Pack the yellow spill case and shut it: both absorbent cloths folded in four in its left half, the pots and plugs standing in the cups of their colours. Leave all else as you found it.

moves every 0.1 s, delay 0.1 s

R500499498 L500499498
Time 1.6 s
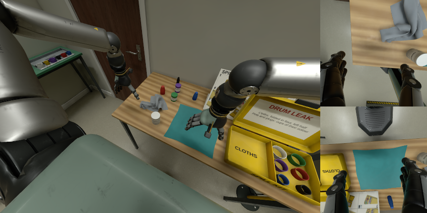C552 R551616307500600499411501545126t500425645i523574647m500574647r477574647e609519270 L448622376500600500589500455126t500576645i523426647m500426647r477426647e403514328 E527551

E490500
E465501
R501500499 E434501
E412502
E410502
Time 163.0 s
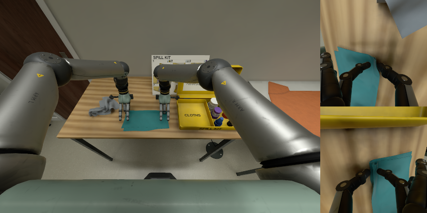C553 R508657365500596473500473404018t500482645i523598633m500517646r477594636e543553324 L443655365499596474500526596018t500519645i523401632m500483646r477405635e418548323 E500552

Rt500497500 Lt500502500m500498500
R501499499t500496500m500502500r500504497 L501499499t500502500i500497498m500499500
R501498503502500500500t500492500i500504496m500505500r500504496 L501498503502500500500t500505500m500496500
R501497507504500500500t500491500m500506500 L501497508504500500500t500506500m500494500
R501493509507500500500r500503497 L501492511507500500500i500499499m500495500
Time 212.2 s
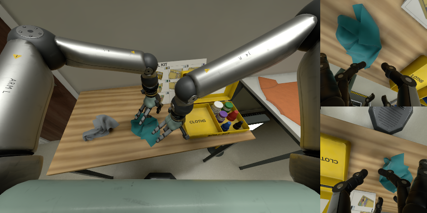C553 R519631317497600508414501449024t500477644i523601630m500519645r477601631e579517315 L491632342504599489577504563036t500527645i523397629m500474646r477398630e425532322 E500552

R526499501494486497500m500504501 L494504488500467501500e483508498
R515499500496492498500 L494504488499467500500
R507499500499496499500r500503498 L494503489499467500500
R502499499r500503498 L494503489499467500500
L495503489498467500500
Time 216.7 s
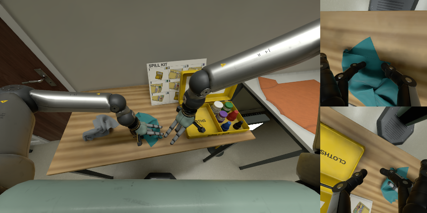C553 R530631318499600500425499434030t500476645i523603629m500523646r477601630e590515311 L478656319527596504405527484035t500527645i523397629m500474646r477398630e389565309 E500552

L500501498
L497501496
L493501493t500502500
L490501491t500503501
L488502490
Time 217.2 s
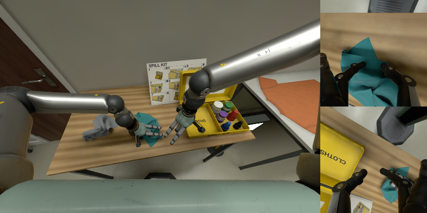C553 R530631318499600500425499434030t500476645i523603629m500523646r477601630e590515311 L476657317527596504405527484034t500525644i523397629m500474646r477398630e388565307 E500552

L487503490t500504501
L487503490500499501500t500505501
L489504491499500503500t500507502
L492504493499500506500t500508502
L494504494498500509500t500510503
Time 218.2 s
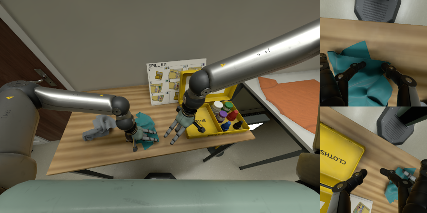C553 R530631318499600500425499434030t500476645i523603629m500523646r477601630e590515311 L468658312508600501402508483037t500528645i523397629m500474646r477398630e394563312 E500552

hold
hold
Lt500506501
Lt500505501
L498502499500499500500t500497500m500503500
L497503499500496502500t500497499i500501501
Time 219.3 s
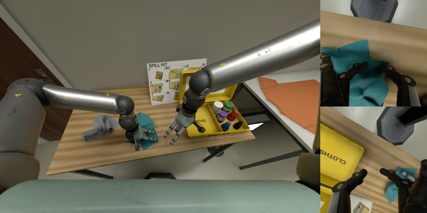C553 R530631318499600500425499434030t500476645i523603629m500523646r477601630e590515311 L467658312501600501403501475026t500524644i523401632m500480645r477400631e398563314 E500552

Lt500494499i500506504m500508498r500507505
Lt500492498i500506504m500510497r500505503
L501501499t500491498i500507505m500510497r500503502
L501502499t500492498i500507504
Lt500493499i500507504m500507498r500499499
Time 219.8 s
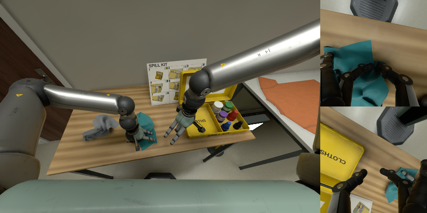C553 R530631318499600500425499434030t500476645i523603629m500523646r477601630e590515311 L467659312501600500403501475001t500514642i523409638m500495641r477413641e398564314 E500552

Lt500493499i500507504m500508498
L501502499i500507504m500508497
L501503499t500492498i500507503m500509497
hold
Li500503501m500510496
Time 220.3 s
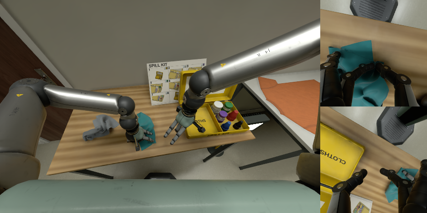C553 R530631318499600500425499434030t500476645i523603629m500523646r477601630e590515311 L467659312501600500403501475001t500513643i523420644m500495643r477416643e398564315 E500552

Lt500491497
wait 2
Le501497501
L501502499
Le502493502
L500501499
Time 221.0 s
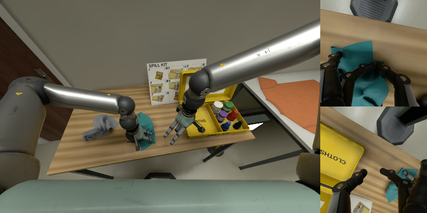C553 R530631318499600500425499434030t500476645i523603629m500523646r477601630e590516311 L467659312501600500403501475000t500513643i523421644m500495643r477416643e399561315 E500552

Le502491502
L500500499
L500499499t500491497e504491502
L500498499
Lm500511495
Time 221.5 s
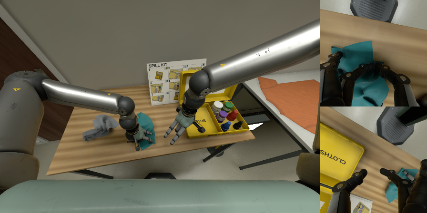C553 R530631318499600500425499434030t500476645i523603629m500523646r477601630e590515311 L467658312501600500403501475000t500513643i523422645m500495643r477416643e400557316 E500552

L500496499t500490496m500512495
L500494499
L500489500500501500500
L499483502500503500500
L494479505500503500500
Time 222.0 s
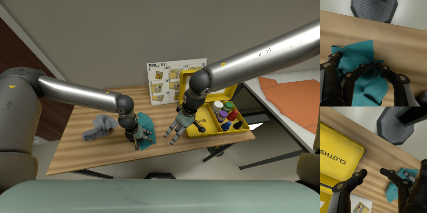C553 R530631318499600500425499434030t500476645i523603629m500523646r477601630e590515310 L467654312501600500403501476000t500513644i523422645m500495644r477416643e399553316 E500552

L487478508500503500500
L479481510
L472485511
L469488512e473488480
L468489513e479481481
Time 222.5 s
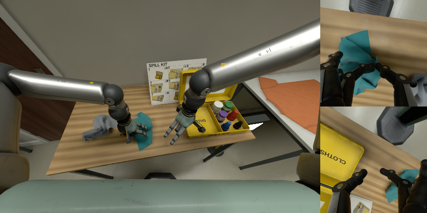C553 R530631318499600500425499434030t500476645i523603629m500523646r477601630e590515310 L458645317502600500402502480000t500513644i523422645m500495644r477416643e390547310 E500552

L474491511500500501500e484482485
L483494507e490492490
L490496503e494498494
hold
hold
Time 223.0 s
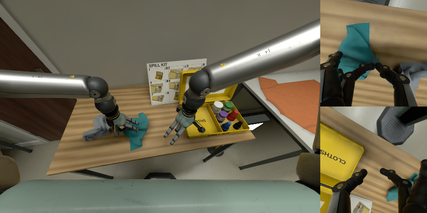C553 R530631318499600500425499434030t500476645i523603629m500523646r477601630e590515311 L446641323501600500402501480000t500513644i523422645m500495644r477416643e381541302 E500552

hold
hold
R494501497500501500500t500498500m500502500 L501496503
R486503496500502500500t500497500m500503500 L501493509500501500500
R475505494500503500500m500503500 L502490517
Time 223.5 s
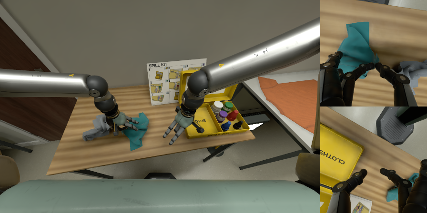C553 R528632317499600500425499434031t500475645i523603629m500523646r477601630e589516311 L446640324501600500402501480000t500513644i523422645m500495644r477416643e381541302 E500552

R465508491500505500500 L503486523500501500500
R457510488500507500500 L503484526500501500500
R451511487500507500500e449512515 L503483526501501500500e513483507
R448512487500507500500e446513512 L504483526501502500500e516478508
R448512487500508501500e448515508 L504484524e515484507
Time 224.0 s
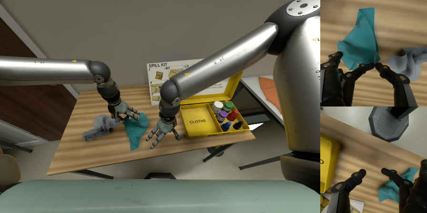C553 R503638312500600500417500444036t500473645i523603629m500526646r477601630e562522320 L448632339501600500402501483000t500513644i523422645m500495644r477416643e388533305 E500552

R449512486499508501500e451517504 L503488518
R450511486499507501500 L502492511
R450512487500507501500 L501496504
R452513488500507500500
R460516489500506500500 L501499499
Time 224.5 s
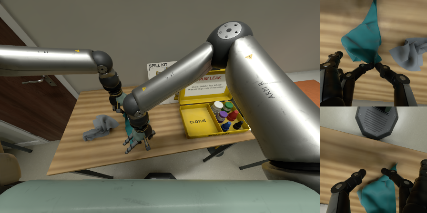C553 R475645306500600499410500457036t500473645i523603629m500526646r477601630e535532320 L449629345501600500401501483000t500513644i523422645m500495644r477416643e390531306 E500552

R469519491500504501500e468518493
R482521495501503501500e480518496
R492519497e491522500
R498516498e498521502
R501510499e501515502
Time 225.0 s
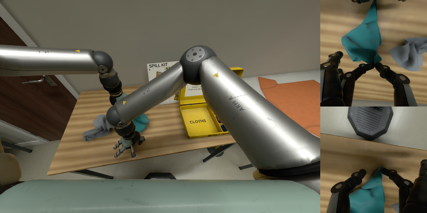C553 R465655304500600499408500461036t500473645i523603629m500526646r477601630e525541318 L449629345501600500401501483000t500513644i523422645m500495644r477416643e391531307 E500552

R501505499
L501499499500501500500
R501499499
hold
hold
hold
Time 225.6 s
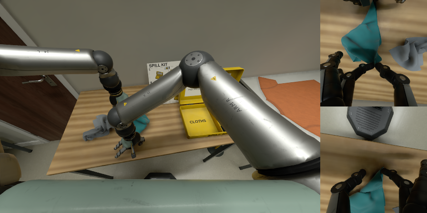C553 R465657304500600500408500461036t500473645i523603629m500526646r477601630e525545318 L449628345501600500401501484000t500513644i523422645m500495644r477416643e391531307 E500552

hold
R502499499
hold
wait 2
R497499499500504500500
R493499499500509500500
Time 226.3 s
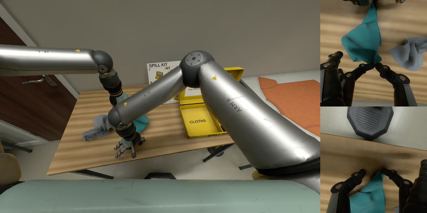C553 R465657304500600500407500463036t500473645i523603629m500526646r477601630e525545318 L449628345501600500401501484000t500513644i523422645m500495644r477416643e391531307 E500552

R491499500500511501500
R491500502500513501500
R493501506500514500500
R496502509500514500500 L502499499
R497503510500513500500
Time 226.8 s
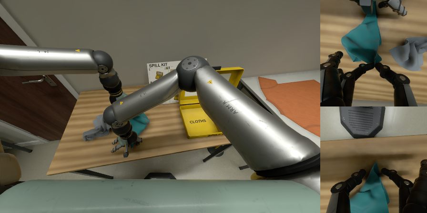C553 R460658307499600500401499487036t500473645i523603629m500526646r477601630e524549318 L449628345501600500401501484000t500513644i523422645m500495644r477416643e391531307 E500552

R498503509500511500500
R500502505500506501500
R502502501
hold
hold
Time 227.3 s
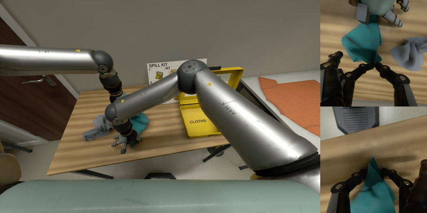C553 R460659309499600500400499497036t500473645i523603629m500526646r477601630e524551318 L449628345501600500401501484000t500513644i523422645m500495644r477416643e391531307 E500552

hold
hold
R501500499501501499500
R501501499t500504500m500497500
R501500499500500500500t500505500m500495500
hold
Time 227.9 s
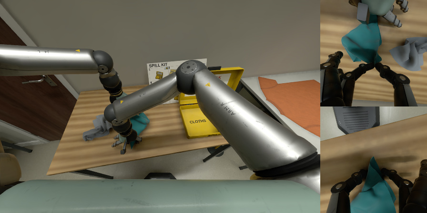C553 R460659310500600500400500498032t500474645i523603629m500524646r477601630e523551318 L449628345501600500401501484000t500513644i523422645m500495644r477416643e391531307 E500552

Rt500505500m500495500
Rt500505500m500495500
Rt500505500m500495500
Rt500505500m500495500
Rt500505500m500495500
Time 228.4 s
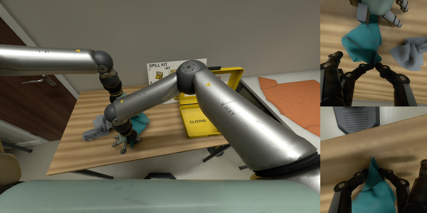C553 R460659310500600500400500498021t500479645i523603629m500517647r477601630e523551318 L449628345501600500401501484000t500513644i523422645m500495644r477416643e391531307 E500552

Rt500505500m500495500
Rt500505500m500495500
Rt500505500m500495500
Rt500505500m500495500
Rt500506500m500495500
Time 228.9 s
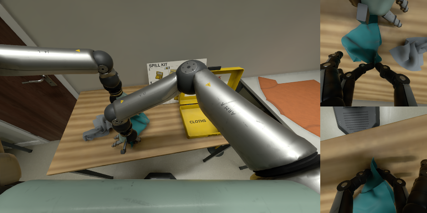C553 R460659310500600500400500498008t500485645i523603629m500510647r477601630e523551318 L449628345501600500401501484000t500513644i523422645m500495644r477416643e391531307 E500552

R500499498t500506500m500494500
Rt500506500m500494500
R501500499t500506500m500494500
Rt500507499m500493499
Rt500504499m500495498
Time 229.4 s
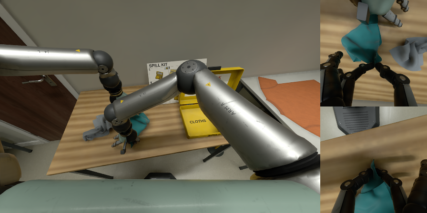C553 R460659309500600500400500498000t500489646i523603629m500507648r477601630e524551318 L449628345501600500401501484000t500513644i523422645m500495644r477416643e391531307 E500552

Rt500509496i500498502m500487494r500500499
Rt500514493i500494505m500479489r500497503
R501500499t500517492m500475487r500494505
Ri500494505r500493505
Ri500494505r500493505
Ri500493505r500493505
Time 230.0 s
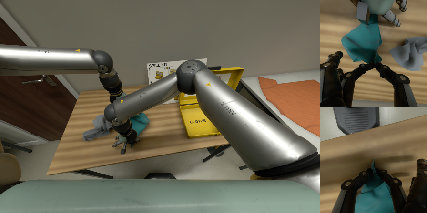C553 R460659309500600500400500498000t500490646i523596634m500507648r477594636e524551318 L449628345501600500401501484000t500513644i523422645m500495644r477416643e391531307 E500552

Ri500493505r500493504
Ri500493504r500494504
Ri500493504r500495503
R503498499500498500500i500493504r500495503
R507494500500496500500i500493504r500497501 L501497498
